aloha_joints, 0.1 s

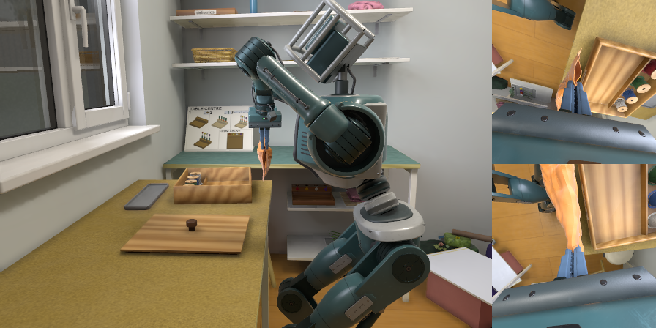R joints 98 98 -71 122 -64 109 -64, 272 -390 194, -2 20 -98, 100 9 0, 2. L joints 133 -14 -99 92 130 -61 11, 260 -199 191, 2 -21 -98, 100 8 0, 3. Torso joints 255. Base. Camera 209 1186 410, 8 -98 -20, -100 -8 -2
[2.319, -0.243, -1.723, 1.602, 2.273, -1.065, 0.195, 0.03, 1.712, 1.717, -1.233, 2.138, -1.119, 1.897, -1.115, 0.02, 0.255, 0.000, 0.000, 0.000]

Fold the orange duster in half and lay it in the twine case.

[2.319, -0.243, -1.723, 1.602, 2.273, -1.066, 0.194, 0.05, 1.712, 1.717, -1.234, 2.137, -1.119, 1.897, -1.115, 0.04, 0.255, 0.000, 0.000, 0.000]
